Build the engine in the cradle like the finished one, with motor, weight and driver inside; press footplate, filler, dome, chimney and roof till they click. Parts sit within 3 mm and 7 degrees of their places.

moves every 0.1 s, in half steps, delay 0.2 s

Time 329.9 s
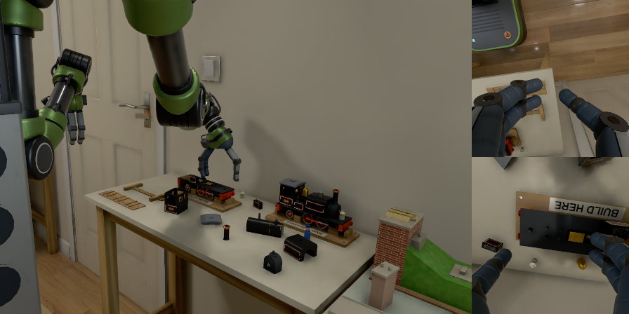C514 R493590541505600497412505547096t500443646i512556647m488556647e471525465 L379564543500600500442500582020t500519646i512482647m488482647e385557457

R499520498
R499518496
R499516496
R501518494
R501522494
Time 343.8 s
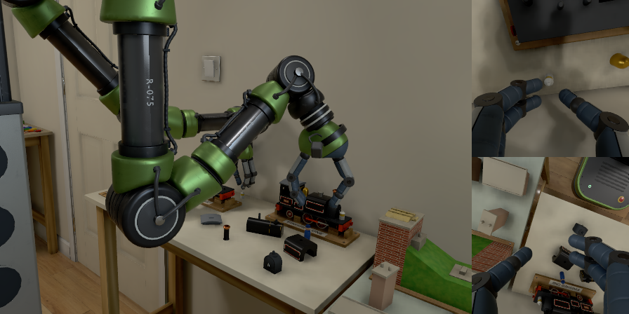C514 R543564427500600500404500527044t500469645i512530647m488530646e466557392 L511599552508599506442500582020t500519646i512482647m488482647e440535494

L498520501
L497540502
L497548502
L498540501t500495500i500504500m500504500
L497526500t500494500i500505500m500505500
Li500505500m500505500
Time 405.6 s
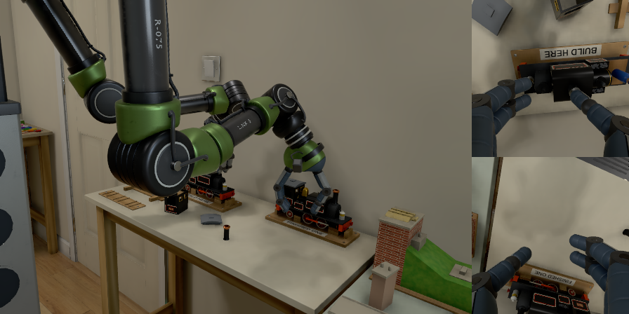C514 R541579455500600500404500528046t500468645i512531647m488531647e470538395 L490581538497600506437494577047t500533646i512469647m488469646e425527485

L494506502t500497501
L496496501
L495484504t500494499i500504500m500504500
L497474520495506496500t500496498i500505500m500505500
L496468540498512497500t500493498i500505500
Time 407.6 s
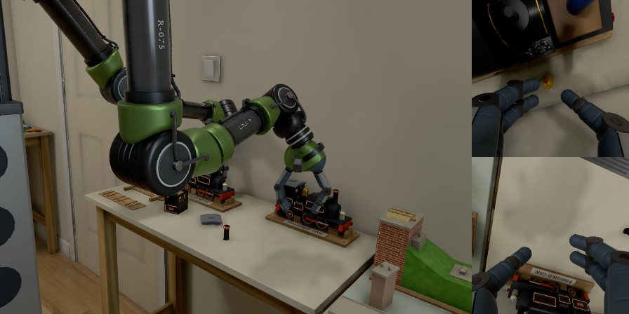C514 R541579456500600500404500528046t500468645i512531647m488531647e469538395 L489599566500600500458500591026t500522645i512479647m488479647e430520500

L499550498
L499544498t500496500i500504500m500505500
L499526498t500490500i500511500m500511500
L498514497t500497499i500502499m500503499
Lt500498500i500502500m500503500
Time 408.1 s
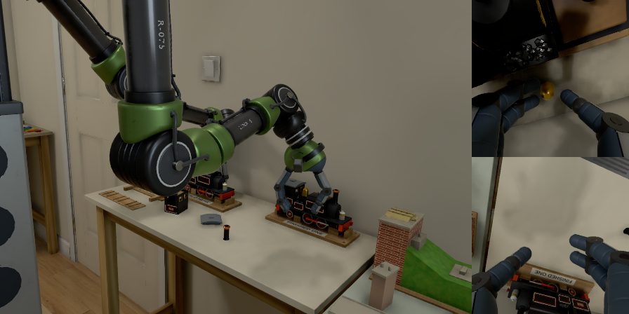C514 R541579456500600500404500528046t500468645i512531647m488531647e470538395 L489608566500600500458500591019t500518645i512482647m488483647e433516503

Lt500500501i500501500m500501500
Lt500496499i500504499m500504499
Lt500492497i500507498m500506498
Li500506498m500506498
L497496500
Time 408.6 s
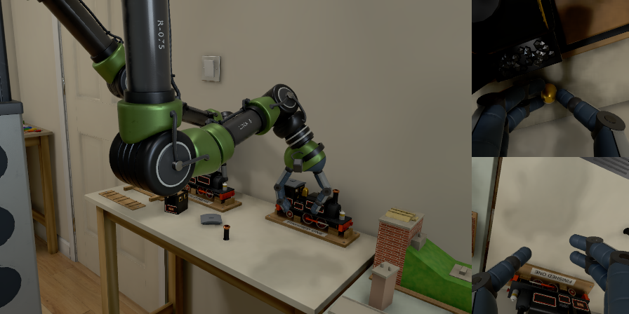C514 R541579456500600500404500528046t500468645i512531647m488531647e469538395 L489608566500600500458500591011t500515645i512486646m488487646e434516503

L497486500
L497470500
L499444498t500495499
L499430498
L498442497
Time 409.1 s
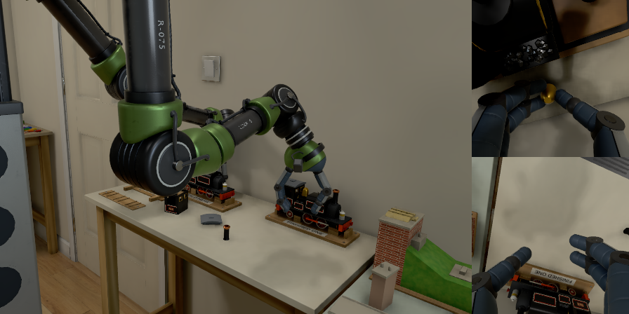C514 R541579456500600500404500528046t500468645i512531647m488531647e469538395 L489605566500600500458500591009t500513644i512487646m488488646e433517502

hold
hold
hold
hold
R499494498 L497494500
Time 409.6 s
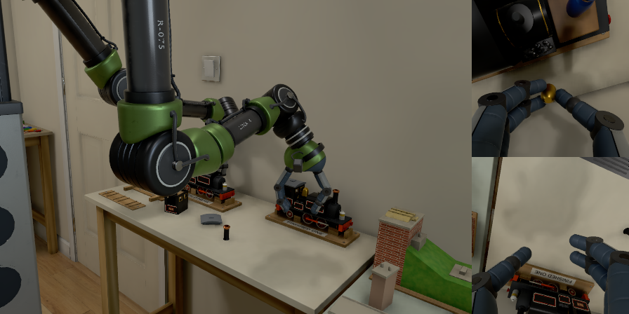C514 R541579456500600500404500528046t500468645i512531647m488531647e470538395 L489597566500600500458500591009t500513645i512487646m488488646e429520499

R499484498e501486502 L497484500e501484502
R499468498e501468502 L499468498e501466502
R497450500e502454503 L499450498e501452502
R497438500e502450503 L499436498e500450500
R499440498e502450503 L499440498e500450500
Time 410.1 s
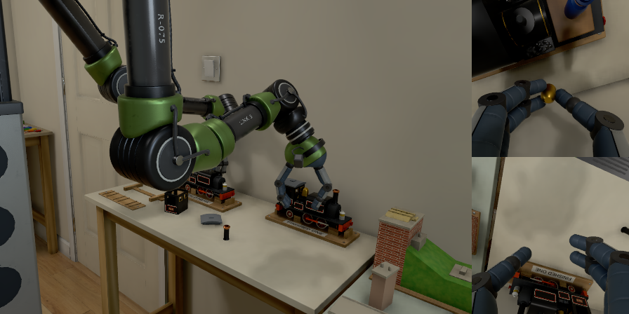C514 R541575456500600500404500528046t500468645i512531647m488531647e470534395 L489592566500600500458500591009t500513645i512487646m488488646e429516499

R499446498e502450503 L497446500e501450502
R499452498e501450502 L496452498e502448503
R497452500e501450502 L497450500e502446503
R497448500e501450502 L499448498e502446503
R499450498e501450502 L499450498e502448503
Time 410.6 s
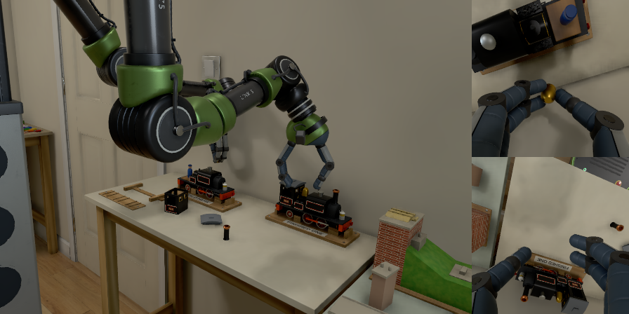C514 R541564456500600500404500528046t500468645i512531647m488531647e470525395 L489581566500600500458500591009t500513645i512487646m488488646e429508499

R499452498e501450502 L499452498e502448503
R499462498e500450500 L499462498e505446504
Re500466500 Le505462504
hold
hold
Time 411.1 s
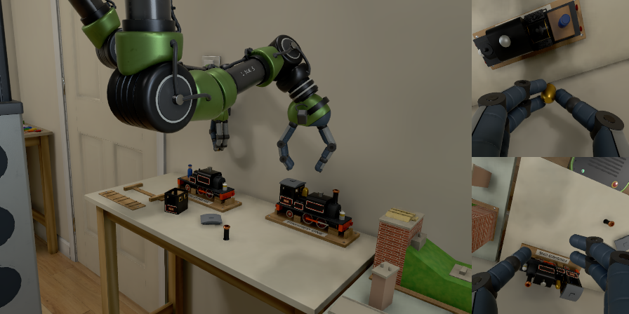C514 R541554456500600500404500528046t500468645i512531647m488531647e470512395 L489571566500600500458500591009t500513645i512487646m488488646e429495499

hold
L497496500
hold
L496496498499496498500
L495496496498474494500
L493494493496448488500
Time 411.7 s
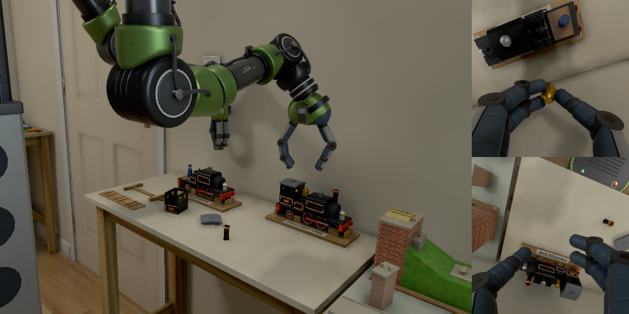C514 R541554456500600500404500528046t500468645i512531647m488531647e469512395 L489571566500600500458500591009t500513645i512487646m488488646e429495499

L491494491497428485500
L490494490497422485500
L487494489497420485500
L487496489497420485500
L487496489497418485500
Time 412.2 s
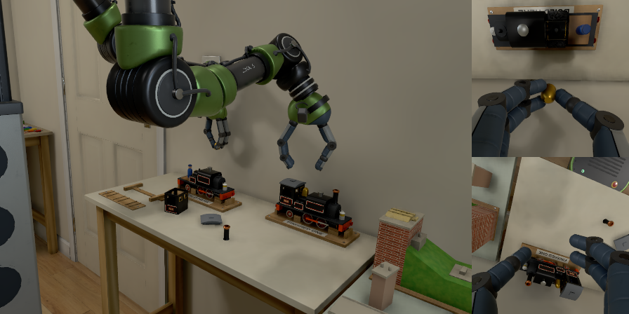C514 R541554456500600500404500528046t500468645i512531647m488531647e469512395 L488570565508600500428506569009t500513645i512487646m488488646e430493501

L489498488495418486500
L490498490495418486500
L490498490496420488500
L489498491496420488500
L490500490497418490500
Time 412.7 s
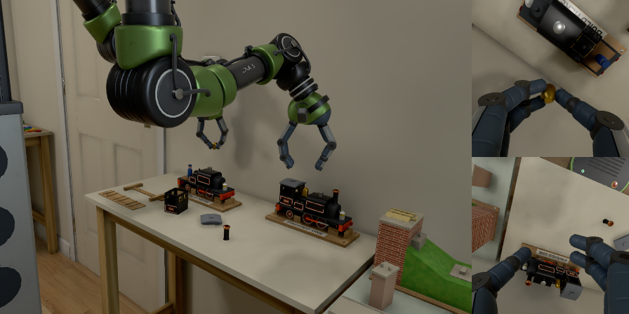C514 R541554456500600500404500528046t500468645i512531647m488531647e469512395 L486570563519598507402518507009t500513645i512487646m488488646e428493503

L490500490497418490500
L490500490497418490500
L489500491497418490500
L489502491497418492500
L489502491497418492500
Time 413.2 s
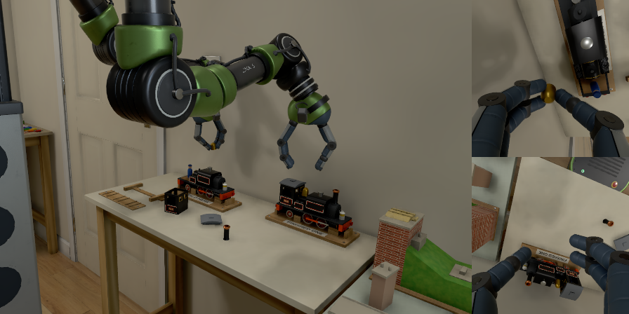C514 R541554456500600500404500528046t500468645i512531647m488531647e469512395 L485570561519597517418526449009t500513645i512487646m488488646e425495503

L489502491495418494500
L491502491495418494500
L490502490496418495500
L490502490496418495500
L489502491495418496500
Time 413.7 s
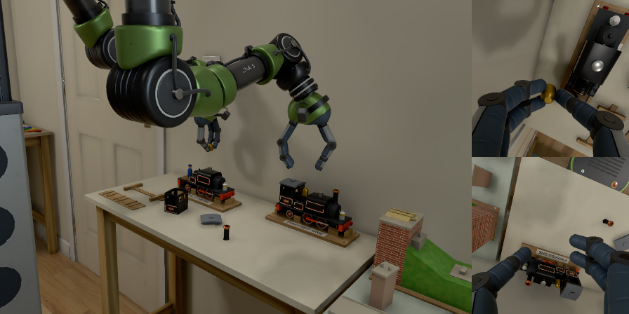C514 R541554456500600500404500528046t500468645i512531647m488531647e469512395 L483571560512596524460527413009t500513645i512487646m488488646e422497502

L489504491494418495500
L489504491493418497500
L490504490493418497500
L489504488493418497500
L489506488492418496500
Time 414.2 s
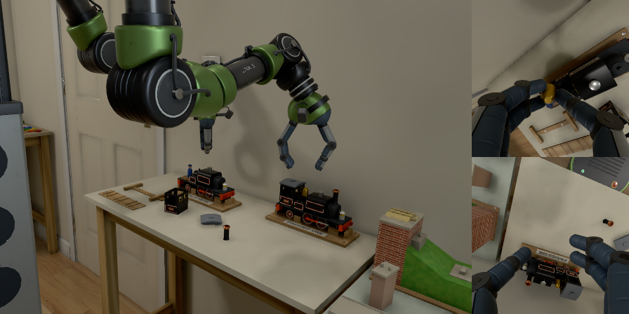C514 R541553456500600500404500528046t500468645i512531647m488531647e470512395 L480572558498597524526523406009t500513645i512487646m488488646e417500499

L490506490492418496500
L490508490492418496500
L491506491492418496500
L491508491494418495500
L491510491494418495500
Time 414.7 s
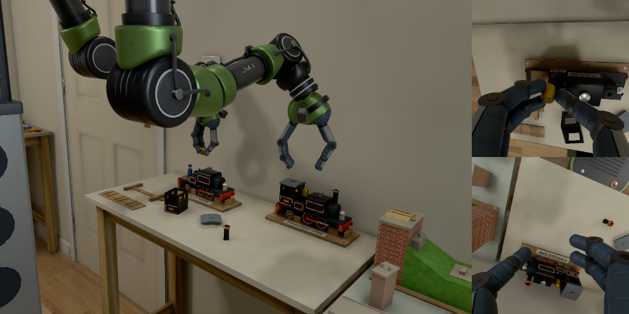C514 R541553456500600500404500528046t500468645i512531647m488531647e470512395 L478573556488598513577517438009t500513645i512487646m488488646e413503496

L491512491495418494500
L491514491495418494500
L491518491496418491500
L493520493499418488500
L491524491502418486500
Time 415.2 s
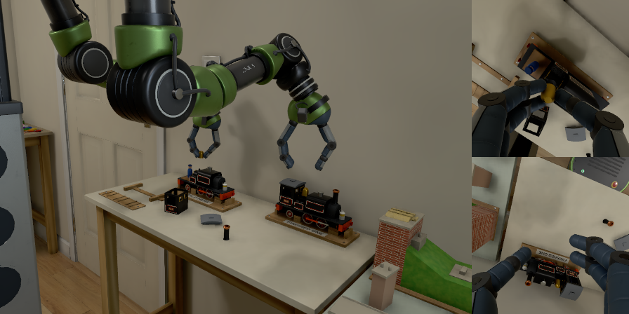C514 R541553456500600500404500528046t500468645i512531647m488531647e470512395 L477576554488599500599512495009t500513645i512487646m488488646e407506491

L491524491505422486500
L493518493505446489500
L496510495503472493500
hold
hold
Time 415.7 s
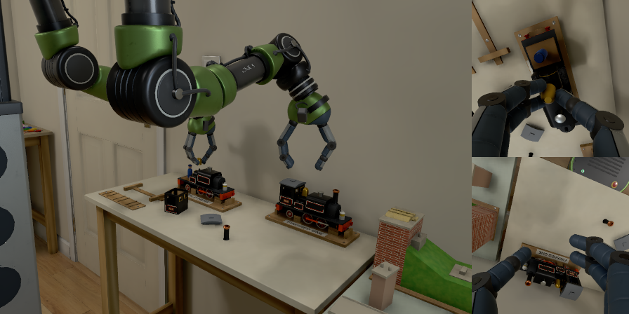C514 R541553456500600500404500528046t500468645i512531647m488531647e470512395 L475581553497600497589503545009t500513645i512487646m488488646e402509484

hold
L499506498
L502514499
L502518499502500499500
L502516499
